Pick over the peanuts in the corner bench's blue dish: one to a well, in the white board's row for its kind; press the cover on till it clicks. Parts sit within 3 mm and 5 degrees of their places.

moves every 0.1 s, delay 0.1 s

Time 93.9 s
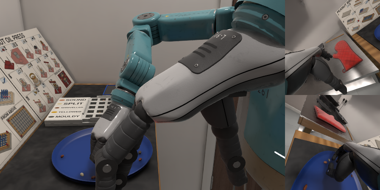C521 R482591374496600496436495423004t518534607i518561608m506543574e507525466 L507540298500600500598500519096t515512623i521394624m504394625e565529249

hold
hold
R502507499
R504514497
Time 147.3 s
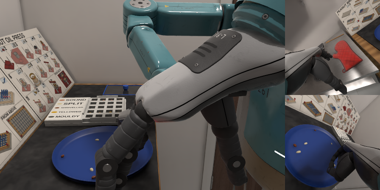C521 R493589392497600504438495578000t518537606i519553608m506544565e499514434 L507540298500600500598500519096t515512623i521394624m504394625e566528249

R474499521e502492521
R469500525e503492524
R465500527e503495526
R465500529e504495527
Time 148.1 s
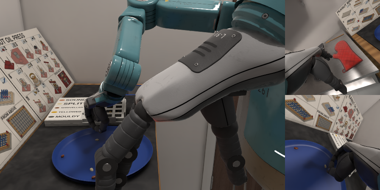C521 R467588413497600504438495578000t518537606i519553608m506544565e502510454 L507540298500600500598500519096t515512623i521394624m504394625e566528249

R465500529
R467500530e504499512
R470500533e504499512
R477499537e507498518
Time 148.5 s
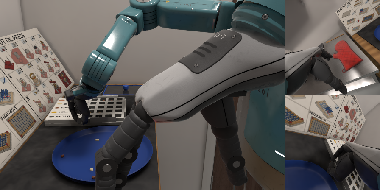C521 R452589426497600504438495578000t518537606i519553608m506544565e504510460 L507540298500600500598500519096t515512623i521394624m504394625e566528249

R487500542
R494500544e514505531
R498500545e517509534
R506500542e520505534
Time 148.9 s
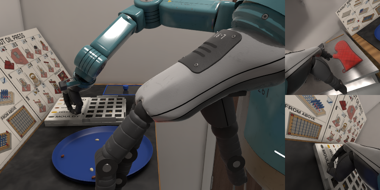C521 R446588443497600504438495578000t518537606i519553608m506544565e508511470 L507540298500600500598500519096t515512623i521394624m504394625e566528249

R516500537e522502533
R530500524i501496498e523499530
R540501512
R540500504e521505523
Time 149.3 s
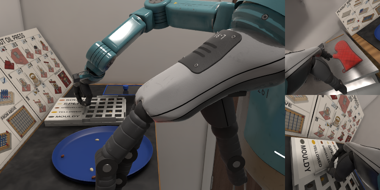C521 R453589458497600504438495578000t518537606i519553608m506544565e518512484 L507540298500600500598500519096t515512623i521394624m504394625e566528249

R536500502e519507520
R530500501
R524500500
R516501500
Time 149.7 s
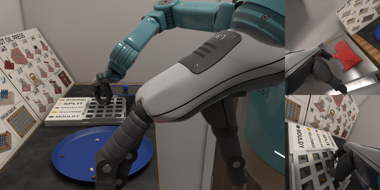C521 R468588459496600504438495578000t518537606i519553608m506544565e526514492 L507540298500600500598500519096t515512623i521394624m504394625e566529249

R510502501
R505502501
hold
hold
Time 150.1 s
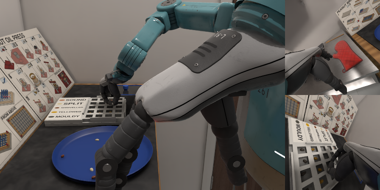C521 R473589459497600504438495578000t518537606i519553608m506544565e528515494 L507540298500600500598500519096t515512623i521394624m504394625e565528249

hold
R500505499
R500508499t500502500i500497498
R500507500t500501500i500499499
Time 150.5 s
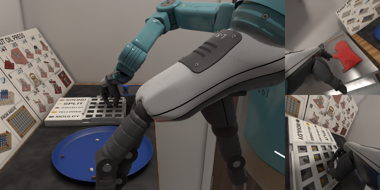C521 R473590459497600504438495578000t518537606i519553608m506544565e528515494 L507540298500600500598500519096t515512623i521394624m504394625e565528249

Rt500499500i500501500
Ri500502500
Rt500498500i500502500
Rt500497500i500503500
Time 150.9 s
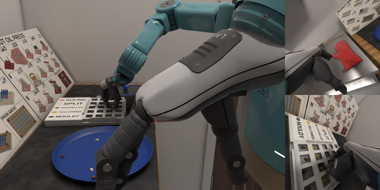C521 R473591459497600504438495578000t518536606i519554608m506544565e528516493 L507540298500600500598500519096t515512623i521394624m504394625e565528249

Rt500496500i499506500m500500502
Rt500498500
Rm500499505
Rm500500506
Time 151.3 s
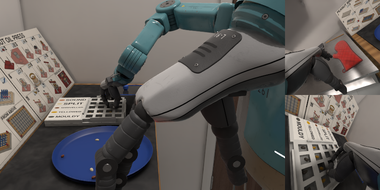C521 R473591459497600504438495578004t518533606i518560608m506544566e528516493 L507540298500600500598500519096t515512623i521394624m504394625e565528249

R500499500m500500506
R500494500m500499503
R500489498500499500500m500500502
R500486490500495500500m500500502
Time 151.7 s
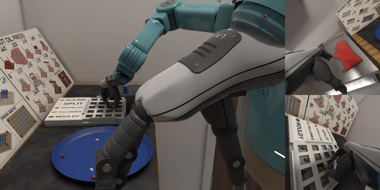C521 R473590459497600504438495578004t518533606i518561608m506543573e528516494 L507540298500600500598500519096t515512623i521394624m504394625e565529249

R499486479499489501500
R498489460498479501500
R497493444497471501500e486492488
R497496436496467501500e483493484
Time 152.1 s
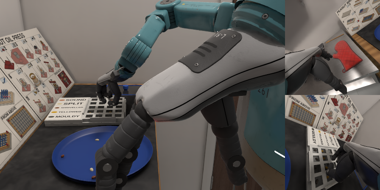C521 R473585447495600501422495562004t518533606i518561608m506543574e527514493 L507540298500600500598500519096t515512623i521394624m504394625e565528249

R497497435496466501500e483495483
R498498434495466501500e482496480
R497500434495465500500
R497502434495465499500
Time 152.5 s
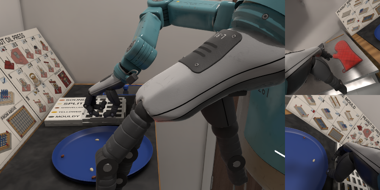C521 R471583418495600493402496518004t518533606i518561608m506543574e519511485 L507540298500600500598500519096t515512623i521394624m504394625e566528249

R497503434495466499500e480499471
R497504434495466499500e480498468
R496507436496467498500e480499464
R497515451497475498500e484506469
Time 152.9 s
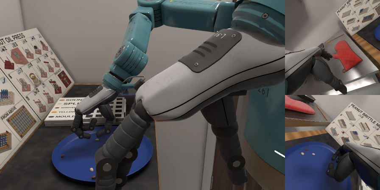C521 R470585390502599487405498468004t518533606i518561608m506543574e510511473 L507540298500600500598500519096t515512623i521394624m504394625e566528249

R498522469497484499500e489511477
R499516486e495509489
R499507496499498500500e499505498
hold
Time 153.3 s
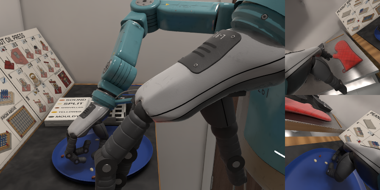C521 R469591379507599485413498450004t518533606i518561608m506543574e505513462 L507540298500600500598500519096t515512623i521394624m504394625e566528249

hold
R500500500
hold
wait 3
R503505495500497500500
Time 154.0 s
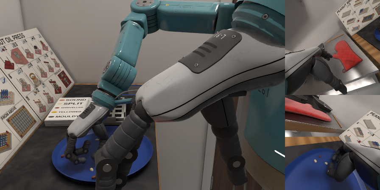C521 R469591379507599485414498450004t518533606i518561608m506543574e505514462 L507540298500600500598500519096t515512623i521394624m504394625e566528249

R506509490500495500500
R505509492
R502507497500499500500
R500508500
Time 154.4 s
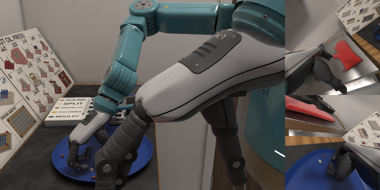C521 R471594376507599486416498446004t518533606i518561608m506543574e504516460 L507540298500600500598500519096t515512623i521394624m504394625e566528249

R500508501
R500505500
Rt500500501
Rt500502501i500497500
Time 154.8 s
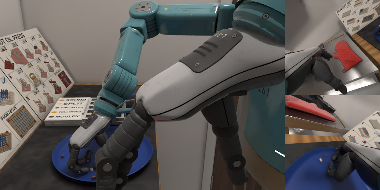C521 R471596376507599485416498446004t518533606i518560608m506543574e504517460 L507540298500600500598500519096t515512623i521394624m504394625e566528249

Rt500504501i501495500
hold
Ri501495500
Ri500495500
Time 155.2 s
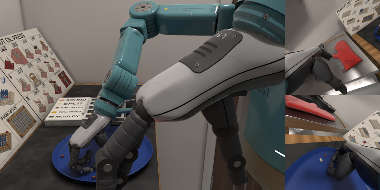C521 R471596376507599485416498446000t518537606i519556608m506543574e504517460 L507540298500600500598500519096t515512623i521394624m504394625e566528249

Rt500497500i499500500
Rt500500499i500499499m500500498
Rm500500497
Rt500502499i500498499m500500497
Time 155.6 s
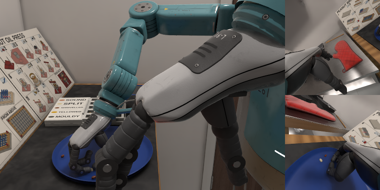C521 R470596376507599485416498446000t518536605i519555607m506543573e504517460 L507540298500600500598500519096t515512623i521394624m504394625e566528249

Rt500502500m500500497
Rm500500497
R501500501
R501498501m500500497
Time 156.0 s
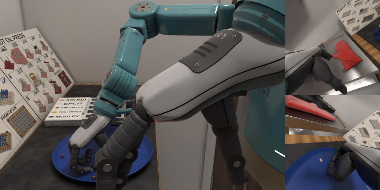C521 R471596376507599485416498446000t518536605i519555607m507544569e504517460 L507540298500600500598500519096t515512623i521394624m504394625e566528249

R500495500
R500493500i500497499m500501498
R500493500
R499493500t500501500i500498500
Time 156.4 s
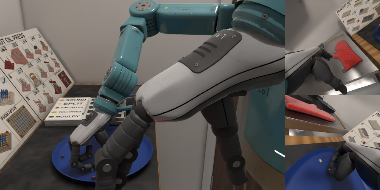C521 R471594376508599486416498446000t518538605i519552606m507544567e504516460 L507540298500600500598500519096t515512623i521394624m504394625e566528249

R499493500t500504501i500499501m500499508
Ri500499501
Rt500504501
Rt500500499i500499500
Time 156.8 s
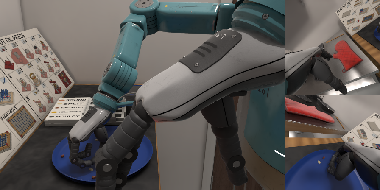C521 R471592376507599485416498446000t518540607i519552608m507543573e504515461 L507540298500600500598500519096t515512623i521394624m504394625e566528249

R497499503t500498499i500501499
R494497508t500496499i500504499
R491496512t500495500i499507500
R491496512t500495500i499507500
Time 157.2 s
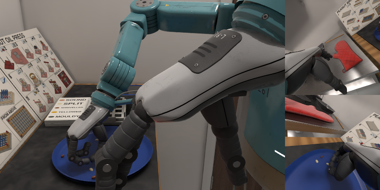C521 R469591378507599486416498446000t518538606i519555607m507543574e505514462 L507540298500600500598500519096t515512623i521394624m504394625e566528249

R493497508
hold
hold
hold
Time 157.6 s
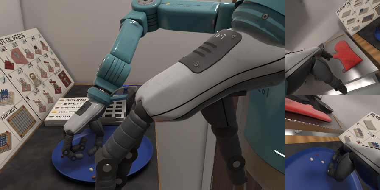C521 R467590381507599486416498446003t518534606i518560607m507543574e505513464 L507540298500600500598500519096t515512623i521394624m504394625e566528249

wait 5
R503502496500496500500
R507504491500492500500
R509507488500494500500
R509510489
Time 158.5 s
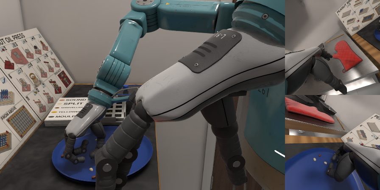C521 R469592378508599486420498440003t518534606i518560607m507543574e505513463 L507540298500600500598500519096t515512623i521394624m504394625e566528249

R505510493
R502508498
R500508500
R500508500
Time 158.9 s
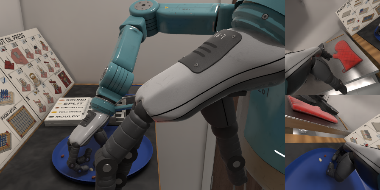C521 R471595376509599486420498440003t518534606i518560607m507543574e504516461 L507540298500600500598500519096t515512623i521394624m504394625e566528249

hold
hold
Rt500502501i500498501
Rt500504501i500496501
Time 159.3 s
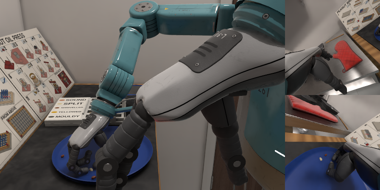C521 R470596376508599486420498440003t518534605i518560607m507543574e504517460 L507540298500600500598500519096t515512623i521394624m504394625e566528249

hold
Ri501495500
Rt500502500i501495500
Rt500499500i500497500
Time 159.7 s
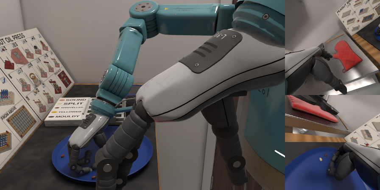C521 R470596376508599486420498440000t518537606i519556608m507543574e504517460 L507540298500600500598500519096t515512623i521394624m504394625e566528249

R501504501t500499499i500499499m500500499
Rt500500499i500498498m500500497
Rt500502499i500497499
R501503501m500500497
